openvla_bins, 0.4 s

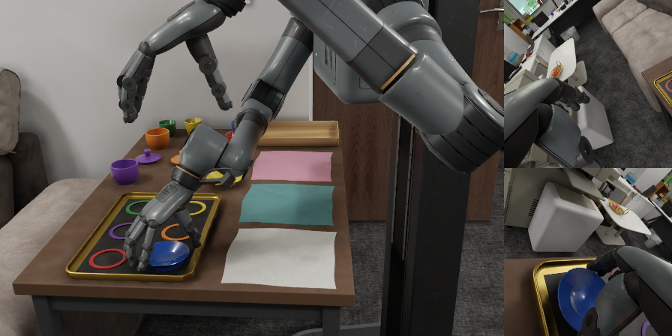R -166 166 1090, 1 93 36, -81 22 -54, 96, tips 17 -18 119, 29 107 123, 6 112 122, -18 111 119. L -95 -83 724, 4 92 38, 100 -7 7, 96, tips 17 13 122, 29 -106 123, 6 -107 125, -18 -107 121. Base. Camera 584, -4 -92 -38

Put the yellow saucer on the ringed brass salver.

126 116 122 128 128 128 255 128 128 128 128 128 128 128 128 128 128 128 128 128 128 128 128 128 128 255 128 128 128 128 128 128 128 128 128 128 128 128 128 128 128
